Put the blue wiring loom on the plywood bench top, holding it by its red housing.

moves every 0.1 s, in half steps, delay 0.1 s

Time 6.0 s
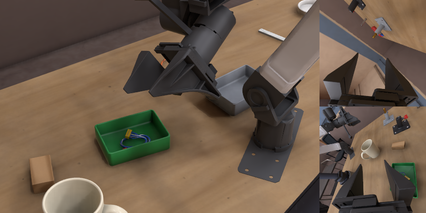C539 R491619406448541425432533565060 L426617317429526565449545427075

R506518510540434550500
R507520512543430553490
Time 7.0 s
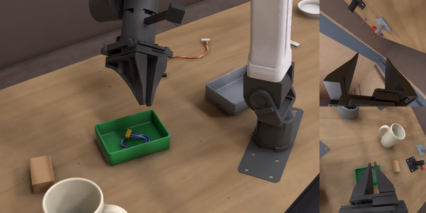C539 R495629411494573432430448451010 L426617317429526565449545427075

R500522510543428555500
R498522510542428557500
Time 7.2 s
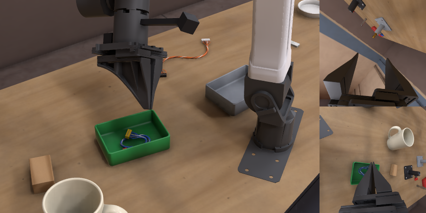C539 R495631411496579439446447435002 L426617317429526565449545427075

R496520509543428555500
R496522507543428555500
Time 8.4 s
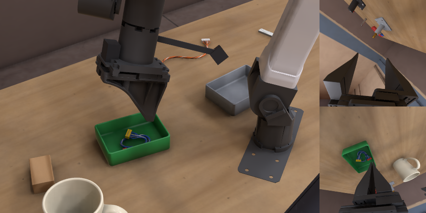C539 R494637414479593472537481409002 L426617317429526565449545427075

R485516503502496500500
R477536501503492503500
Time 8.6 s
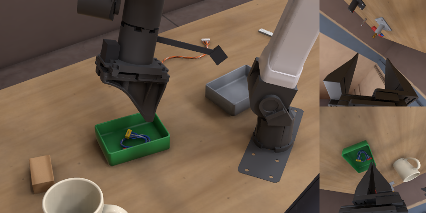C539 R493638414479594472537481409002 L426617317429526565449545427075

R476556497507490504500
R484566490505492503500
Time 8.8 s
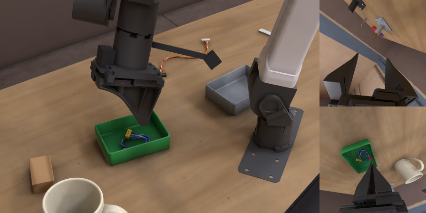C539 R491641414478594472540482410002 L426617317429526565449545427075

R497560485504496501500
R503546488
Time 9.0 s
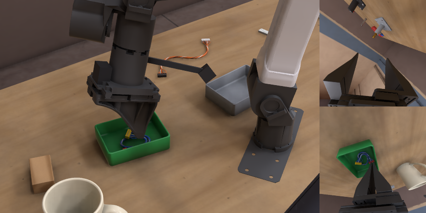C539 R489649413478594473542485411002 L426617317429526565449545427075

R504536493
R498522501
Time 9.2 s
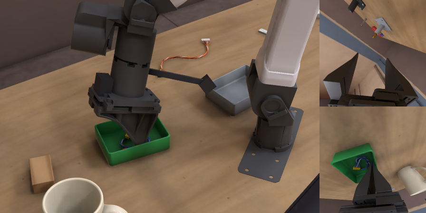C539 R490651412478594474542485411002 L426617317429526565449545427075

R494508509
R493502511498498500500
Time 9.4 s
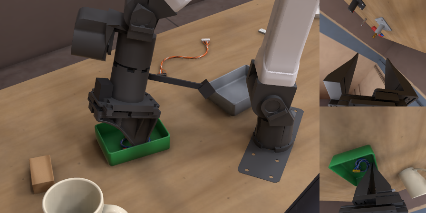C539 R489653412478594474542485410002 L426617317429526565449545427075

R493500511500500500514
R496500507500500500500
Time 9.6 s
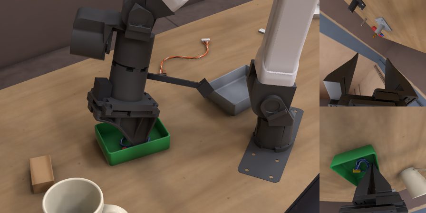C539 R489653413478594473542484411005 L426617317429526565449545427075

R499502504
R496494501505496503500
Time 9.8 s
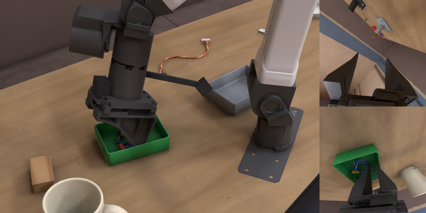C539 R488653413478594473542484411016 L426617317429526565449545427075

R489480502511490507500
R477476501516486510500
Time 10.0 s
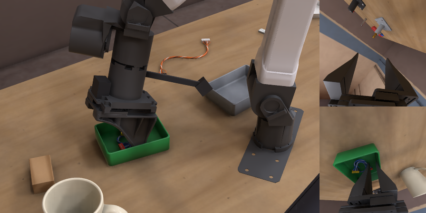C539 R488652413478594474543486411016 L426617317429526565449545427075

R466480496518484512510
R460492495518484512500
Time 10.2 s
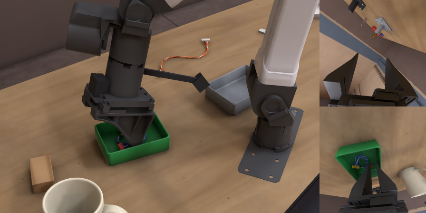C539 R486650413476595478548492413016 L426617317429526565449545427075

R462504495518484510500
R470508497515486507500
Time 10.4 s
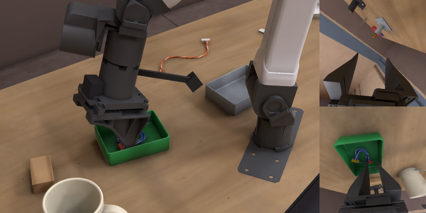C539 R483650413474595482552499415026 L426617317429526565449545427075

hold
hold
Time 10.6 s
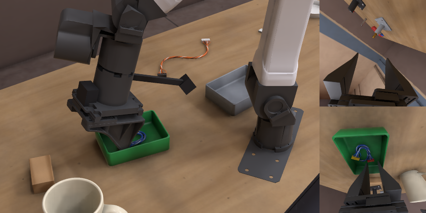C539 R480651413473595486556504417026 L426617317429526565449545427075

hold
R497504505500504500500
R498508510500508500500
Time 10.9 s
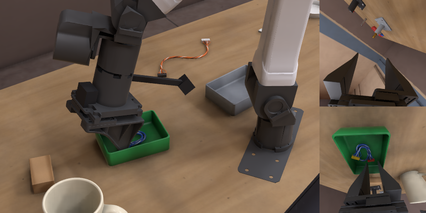C539 R480651413473595486556504417026 L426617317429526565449545427075

R498512508500508500500
R501514504
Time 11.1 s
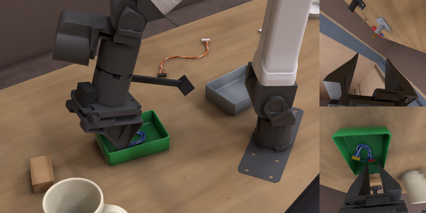C539 R480651414472595486553504415026 L426617317429526565449545427075

R501512502
R501508502
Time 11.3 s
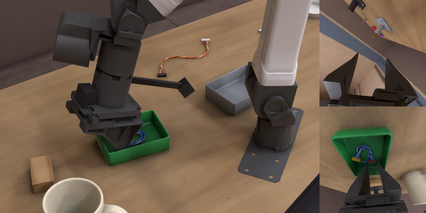C539 R480652414472595486553504415026 L426617317429526565449545427075

hold
hold
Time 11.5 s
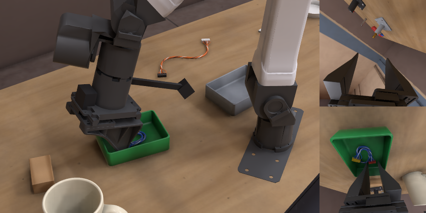C539 R480653414472595486553504415026 L426617317429526565449545427075

hold
R501504502500502498488
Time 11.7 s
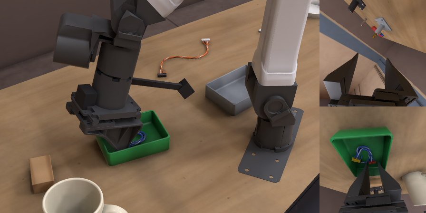C539 R480653414472595486553504415026 L426617317429526565449545427075

hold
hold
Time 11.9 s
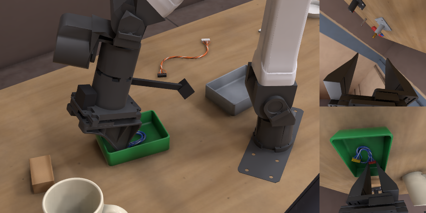C539 R480653414472595486553503415018 L426617317429526565449545427075

R501502502502500500494
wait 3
R501500502
R501486504
R501454506
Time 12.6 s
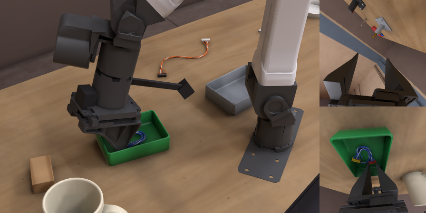C539 R480653413472595486553504415017 L426617317429526565449545427075

R498422510
R490406516
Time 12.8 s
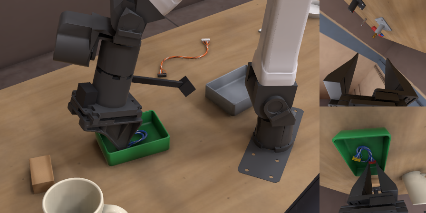C539 R481650414473595487553503415017 L426617317429526565449545427075

R491418521
R497452514
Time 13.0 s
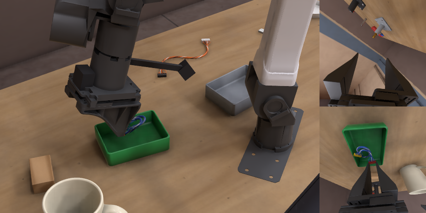C539 R480642415472595487553504415017 L426617317429526565449545427075

hold
hold
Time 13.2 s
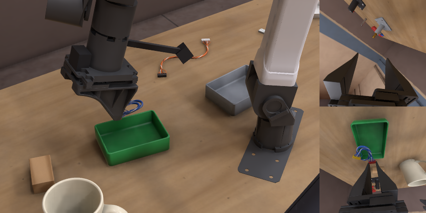C539 R479636417472595487553504415017 L426617317429526565449545427075

R498494500
hold
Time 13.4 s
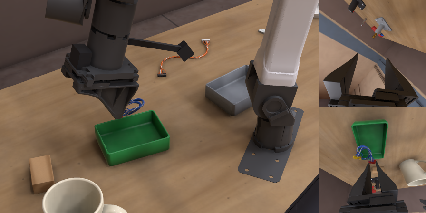C539 R480636417473595487553504415017 L426617317429526565449545427075

hold
hold
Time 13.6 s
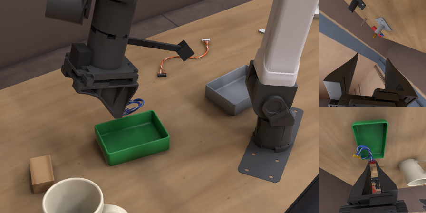C539 R480636417472595487553504415017 L426617317429526565449545427075

hold
hold
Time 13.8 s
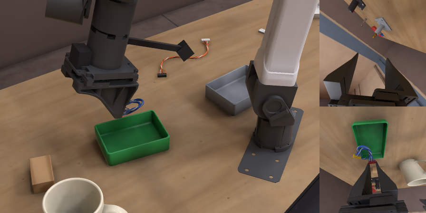C539 R480636417472595487553504415017 L426617317429526565449545427075

hold
R489494522498504501500
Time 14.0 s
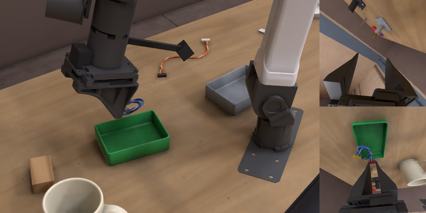C539 R480636417472595487553504415017 L426617317429526565449545427075

R477494546498506501500
R466502576497512503500
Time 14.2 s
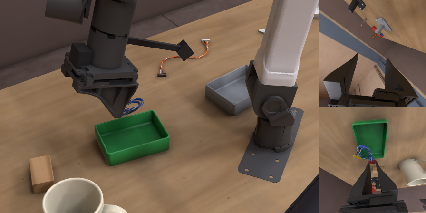C539 R479636418472595487552504415017 L426617317429526565449545427075

R460518591499514504500
R463548588497516503500
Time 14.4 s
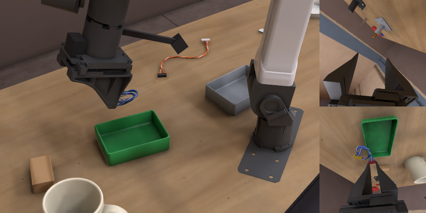C539 R475636426470595488548504412017 L426617317429526565449545427075

R467574570497516503500
R479580545497514503500
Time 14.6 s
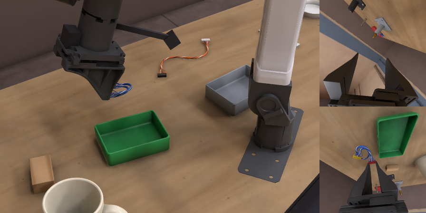C539 R473639433469594489545504411017 L426617317429526565449545427075

R495572523498510501500
R502552509498506500500
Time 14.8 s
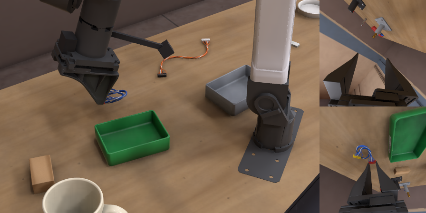C539 R470647438467594489540504408017 L426617317429526565449545427075

R504538501
R502522499
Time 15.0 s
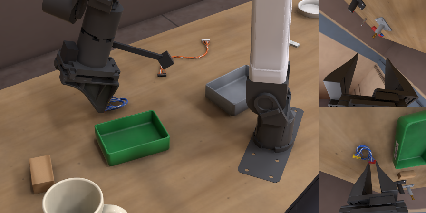C539 R470652439466594490538504408017 L426617317429526565449545427075

hold
hold
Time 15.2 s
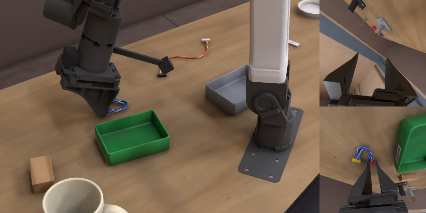C539 R470654439466594490538504408017 L426617317429526565449545427075

hold
R502506499498502500510
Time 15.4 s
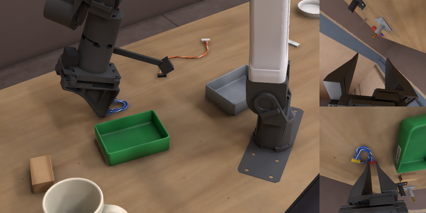C539 R470654439466594490538504408017 L426617317429526565449545427075

R502506499498502500507
hold
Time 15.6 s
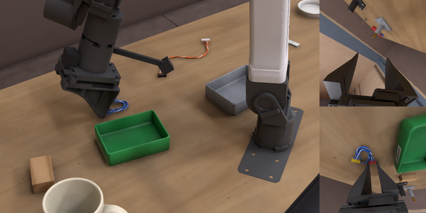C539 R470654439466594490538503407027 L426617317429526565449545427075

R504496499
R504478501499500498540
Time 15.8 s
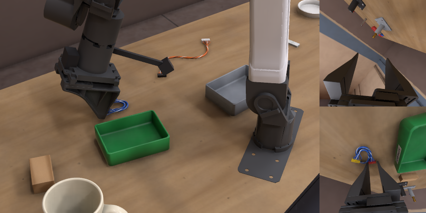C539 R470654439466593490537504407024 L426617317429526565449545427075

R505452503499500498540
R507424506500500502539
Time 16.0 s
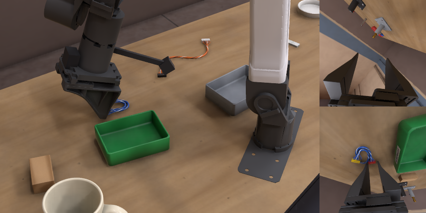C539 R471652439468594489537502407047 L426617317429526565449545427075

R515410507
R523406507
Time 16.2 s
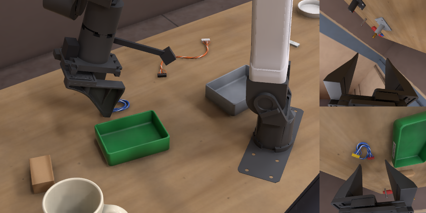C539 R472647439468594489537502407069 L426617317429526565449545427075

R527418506
R527436506
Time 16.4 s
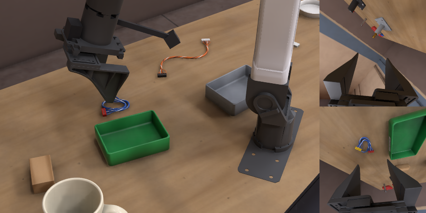C539 R474638440467594490537503407075 L426617317429526565449545427075

R521460505
R511478505
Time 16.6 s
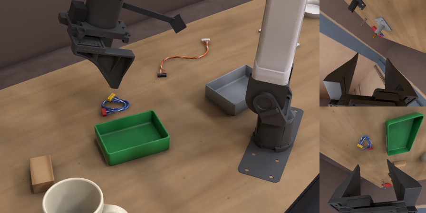C539 R476632440467594489537503407075 L426617317429526565449545427075

hold
hold
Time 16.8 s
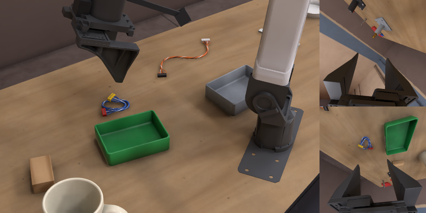C539 R478630441467594489537502407075 L426617317429526565449545427075

hold
hold
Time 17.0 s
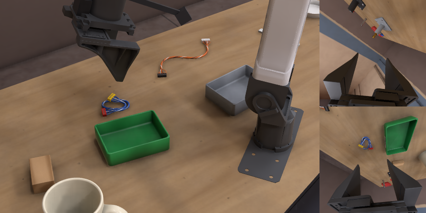C539 R478630441467594489537502407075 L426617317429526565449545427075

hold
hold
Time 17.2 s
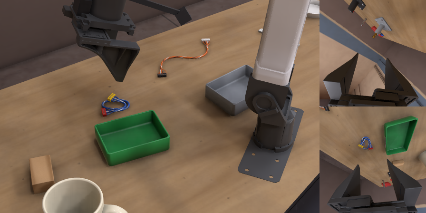C539 R478630441467594489537502407075 L426617317429526565449545427075

hold
hold
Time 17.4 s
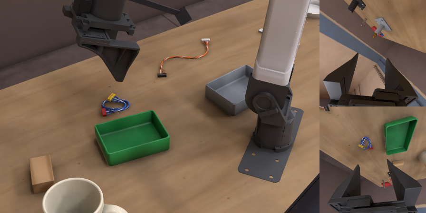C539 R478630441467594489537502407075 L426617317429526565449545427075

hold
hold
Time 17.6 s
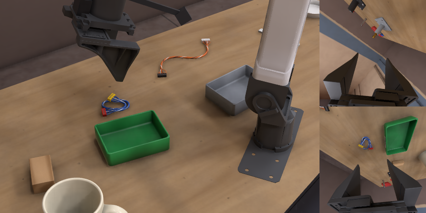C539 R478630441467594489537502407075 L426617317429526565449545427075

done
